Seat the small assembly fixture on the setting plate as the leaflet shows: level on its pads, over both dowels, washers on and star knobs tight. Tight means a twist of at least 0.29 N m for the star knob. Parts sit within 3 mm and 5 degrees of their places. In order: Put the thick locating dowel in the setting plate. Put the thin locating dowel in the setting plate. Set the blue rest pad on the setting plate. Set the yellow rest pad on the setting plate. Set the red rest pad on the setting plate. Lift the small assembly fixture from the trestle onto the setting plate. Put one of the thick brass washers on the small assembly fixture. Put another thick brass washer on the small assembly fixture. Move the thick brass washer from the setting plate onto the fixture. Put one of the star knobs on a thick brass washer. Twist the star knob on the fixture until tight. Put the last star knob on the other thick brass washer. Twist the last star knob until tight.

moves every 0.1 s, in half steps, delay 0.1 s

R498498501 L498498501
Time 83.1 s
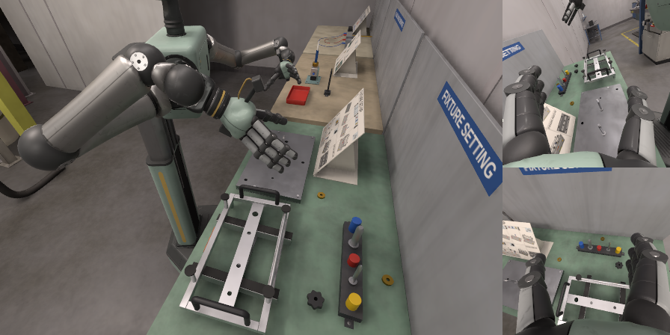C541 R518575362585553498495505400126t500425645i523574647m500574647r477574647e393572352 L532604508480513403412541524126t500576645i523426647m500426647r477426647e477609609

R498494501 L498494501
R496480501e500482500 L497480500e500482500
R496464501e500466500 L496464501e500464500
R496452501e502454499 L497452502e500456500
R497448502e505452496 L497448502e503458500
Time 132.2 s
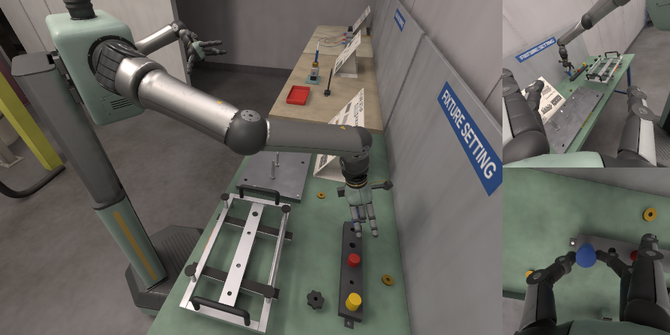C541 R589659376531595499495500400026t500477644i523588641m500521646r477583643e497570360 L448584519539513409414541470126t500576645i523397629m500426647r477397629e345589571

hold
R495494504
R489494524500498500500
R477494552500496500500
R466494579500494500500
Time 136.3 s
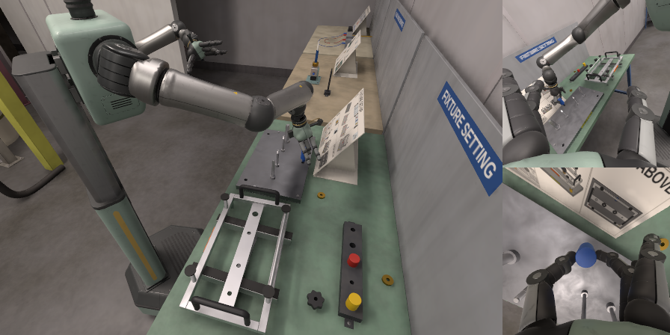C541 R559664469528596508529500404026t500477644i523589640m500521646r477581644e503581400 L448584519539513409414541470126t500576645i523397629m500426647r477397629e345589571

R497510500
R496510498
R496508498
R498508497
hold
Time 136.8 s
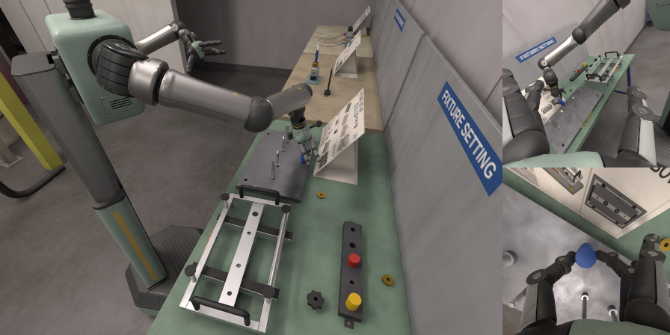C541 R559665470528596508529500404025t500477644i523589640m500520646r477581644e503582401 L448584519539513409414542470126t500576645i523397629m500426647r477397629e345589571

hold
R498494497
R493482495
R487476493
R475474492
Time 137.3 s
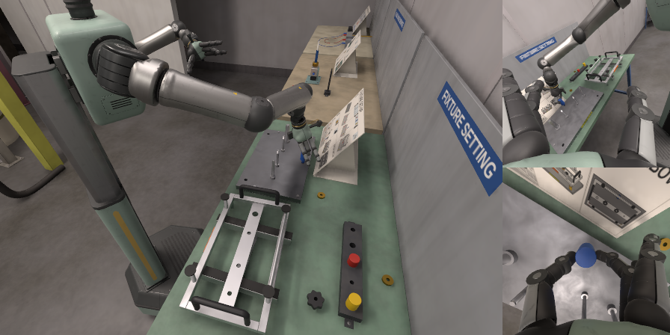C541 R559664469528596508529500404025t500477644i523589640m500520646r477581644e503581399 L448584520539513409414541470126t500576645i523397629m500426647r477397629e345589571

R473482491
R475488492
R485492494
hold
hold
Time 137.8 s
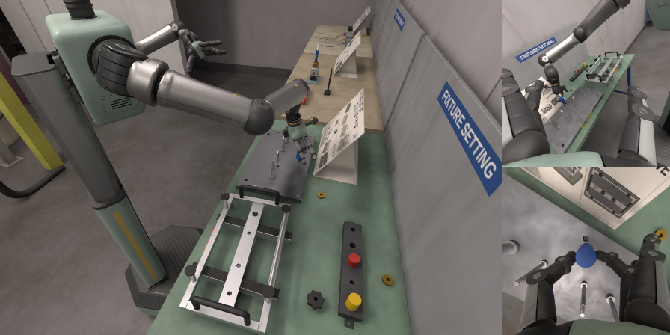C541 R554661468528596508529500404025t500477644i523589640m500520646r477581644e503581396 L448584520539513409414541470126t500576645i523397629m500426647r477397629e345589571

hold
R504498502
R514502504
R518504506
R518504506
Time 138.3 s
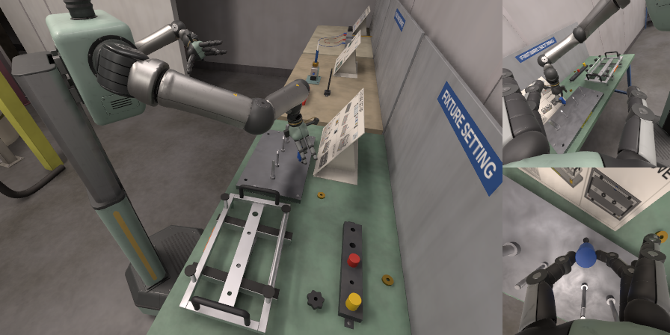C541 R557662469528596508529500404025t500477644i523589640m500520646r477581644e503581398 L448584519539513409414541470126t500576645i523397629m500426647r477397629e345589571

R512502506
R506500501
R500500500
R497502500
R497506500
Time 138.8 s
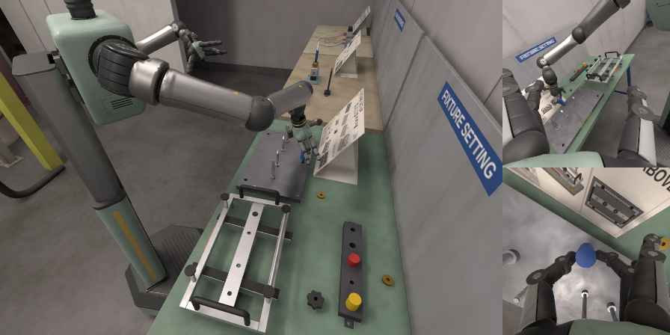C541 R559664470528596508529500404025t500477644i523589640m500520646r477581644e503581400 L448584520539513409414541470126t500576645i523397629m500426647r477397629e345589571

R499506498
R498510497
R496512498
hold
hold
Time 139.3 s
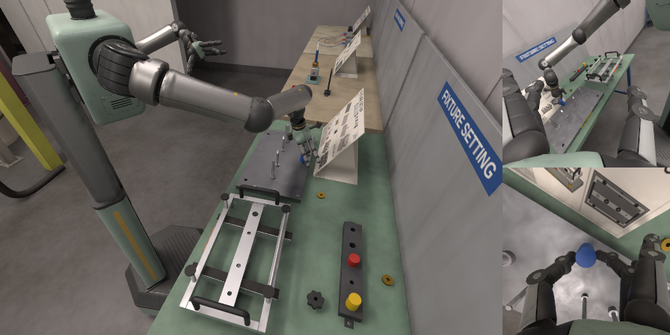C541 R559667470528596508529500404025t500477644i523589640m500520646r477581644e503582401 L448584520539513409414541470126t500576645i523397629m500426647r477397629e345589571

hold
R499512498t500508498m500488496
R499522498t500500501m500499500
R496516498t500499500m500501500
hold
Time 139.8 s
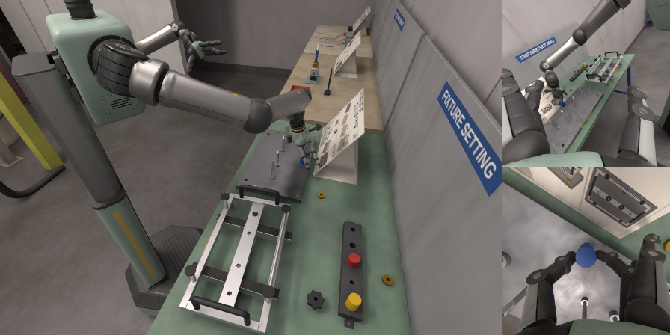C541 R559670470528596508529500404028t500476645i523589640m500522646r477581644e502583401 L448584519539513409414541470126t500576645i523397629m500426647r477397629e345589571

Rt500499500m500500499
R500496500t500498500
R503478500t500494500i500501499m500504500r500501499
R506456495t500491500i500507495m500509500r500511493
R507446474500502497500i500509493m500510501r500514492
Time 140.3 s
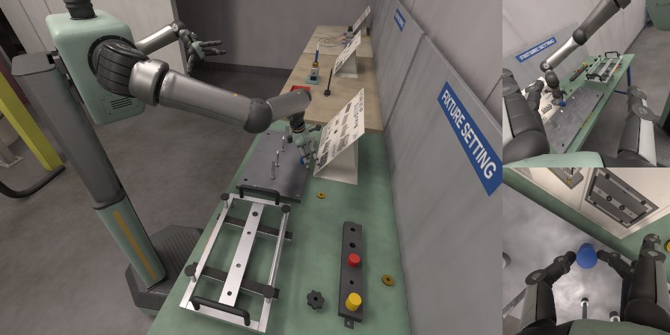C541 R560668470528596508529500404034t500473645i523588641m500525646r477582644e503582401 L448584520539513409414541470126t500576645i523397629m500426647r477397629e345589571

R506452447502504493500i500508494m500506501r500513491
R504466415504506489500r500511491
R499482390506506488500i500510492r500508493
R496490380506506485500m500499500r500506495
R496490380505508481500r500503498
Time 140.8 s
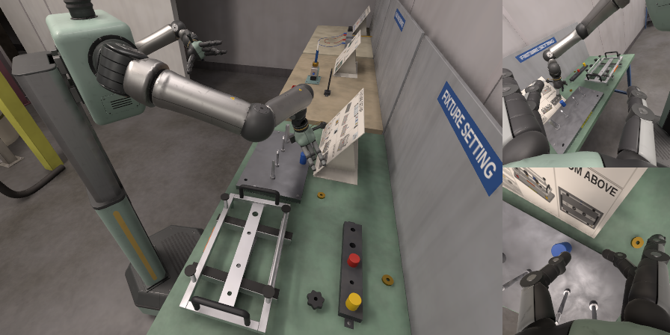C541 R561658446539592510524500403048t500467645i523599633m500533647r477600630e500577373 L448584519539513409414541470126t500576645i523397629m500426647r477397629e345589571

R496488383504510479500r500502499
R496488383503510478500
R497488384501510479500
R498490382499510480500
R496490383498510484500
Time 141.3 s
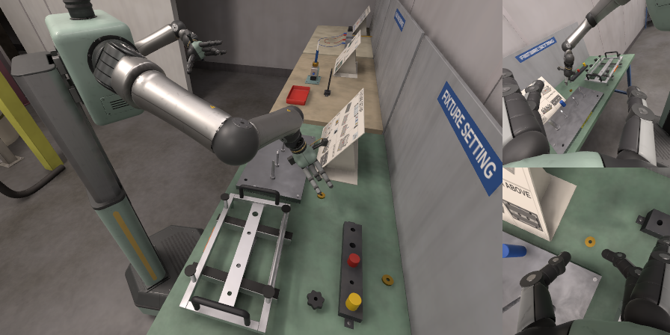C541 R561655417556583507515498401048t500466645i523602630m500532647r477603629e488566345 L448584519539513409414541470126t500576645i523397629m500426647r477397629e345589571

R497488384497510490500
R498486382497512493500
R499486383496512498500
R499486383497512505500
R500486382497512510500
